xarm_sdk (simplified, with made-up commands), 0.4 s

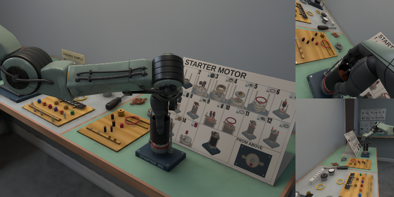R 710 113 131, 0 15 -99, -4 99 15, 48, tips 20 19 149, 31 86 150, 7 87 150, -13 51 68. Base. Camera 764 -689 580, -10 90 -42, 99 11 -1
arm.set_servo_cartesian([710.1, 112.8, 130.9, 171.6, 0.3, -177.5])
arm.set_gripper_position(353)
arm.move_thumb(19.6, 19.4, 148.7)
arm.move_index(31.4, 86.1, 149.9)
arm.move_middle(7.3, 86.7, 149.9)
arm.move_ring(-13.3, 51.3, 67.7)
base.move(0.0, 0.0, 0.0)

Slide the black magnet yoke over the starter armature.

arm.set_servo_cartesian([709.9, 111.9, 128.9, 171.7, 0.4, -177.5])
arm.set_gripper_position(247)
arm.move_thumb(21.5, 46.0, 143.7)
arm.move_index(29.8, 73.1, 146.9)
arm.move_middle(7.1, 74.8, 146.5)
arm.move_ring(-13.3, 50.5, 68.1)
base.move(0.1, 0.0, 0.0)
